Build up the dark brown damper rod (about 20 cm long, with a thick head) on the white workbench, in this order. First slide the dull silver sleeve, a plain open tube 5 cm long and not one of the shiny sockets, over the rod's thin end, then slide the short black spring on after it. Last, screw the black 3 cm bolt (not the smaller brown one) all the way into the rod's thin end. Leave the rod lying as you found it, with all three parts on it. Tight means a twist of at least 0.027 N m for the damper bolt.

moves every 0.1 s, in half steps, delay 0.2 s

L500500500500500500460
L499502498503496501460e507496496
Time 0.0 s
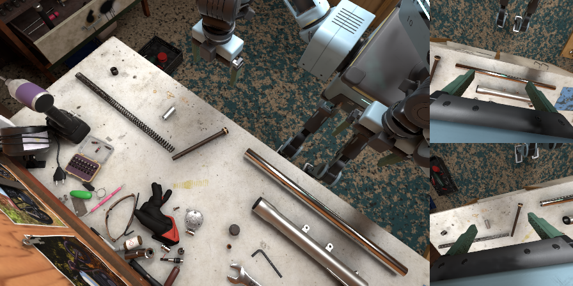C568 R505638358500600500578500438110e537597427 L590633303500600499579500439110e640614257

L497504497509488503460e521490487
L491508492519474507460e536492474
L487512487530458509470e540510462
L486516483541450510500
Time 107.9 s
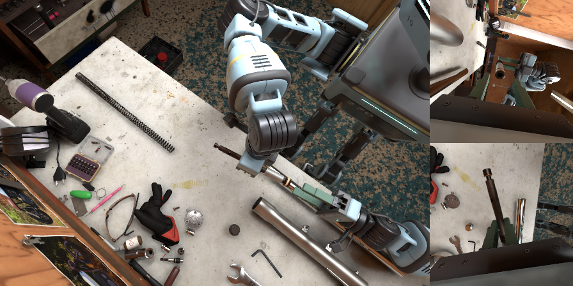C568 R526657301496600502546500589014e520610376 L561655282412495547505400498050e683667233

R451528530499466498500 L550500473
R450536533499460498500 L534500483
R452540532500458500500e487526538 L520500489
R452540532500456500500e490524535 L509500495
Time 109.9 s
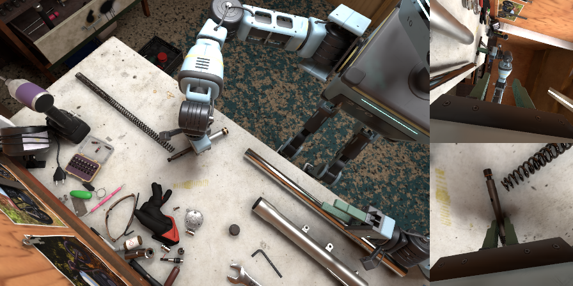C568 R492693323498600499451500587014e512633399 L578655273412495548505400498050e701672234

R500500500500500500526
hold
hold
hold
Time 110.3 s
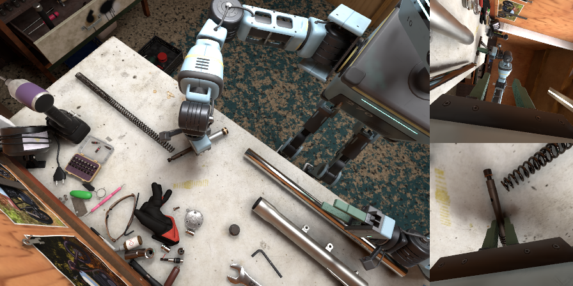C568 R492693323498600499451500587021e512633398 L578655273412495548505400498050e701672234

hold
R500494500
R500486500
R499470498
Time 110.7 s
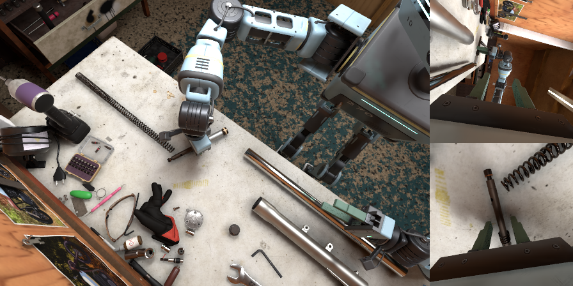C568 R492693323498600499451500587040e512633398 L578655273412495548505400498050e701672234

R495454497500500500540
R485436492e505472488
R477420486e507462477
R469412483
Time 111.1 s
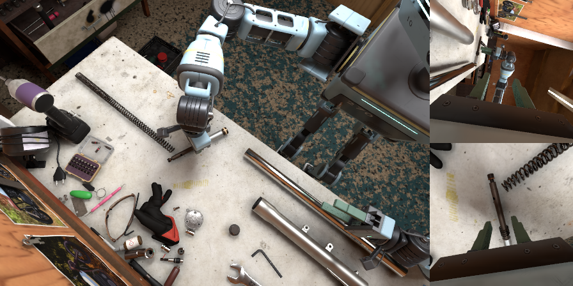C568 R491685323498600499451500587050e512631398 L578655273412495547505400498050e701672234

R465414482
R471430482
R482454489
R490476495
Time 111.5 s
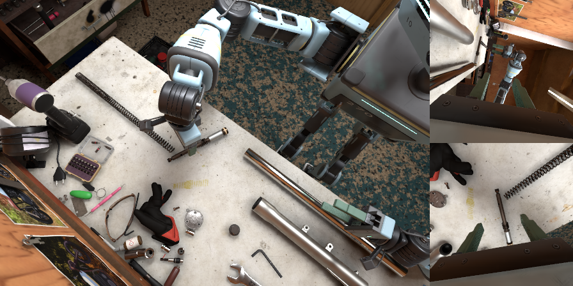C568 R484666319498600499451500587080e514623391 L578655273412495548505400498050e701672234

hold
hold
hold
hold
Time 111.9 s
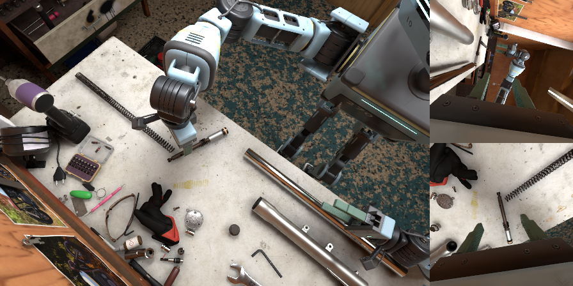C568 R482661318498600499451500587080e515621387 L578655273412495548505400498050e701672234

hold
hold
hold
hold
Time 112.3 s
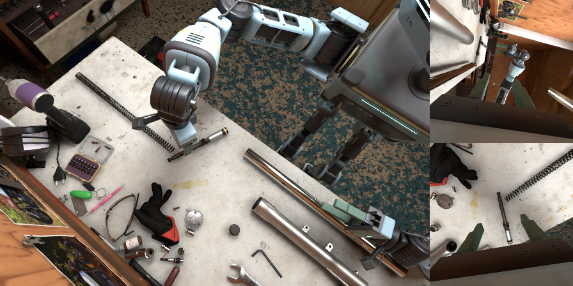C568 R482661318498600499451500587080e515621387 L578655273412495547505400498050e701672234

hold
hold
hold
hold
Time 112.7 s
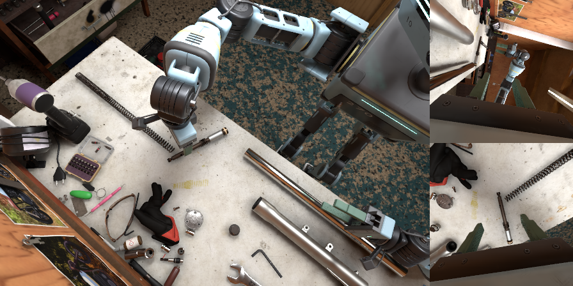C568 R482661318498600499451500587080e515621387 L578655273412495547505400498050e701672234

done
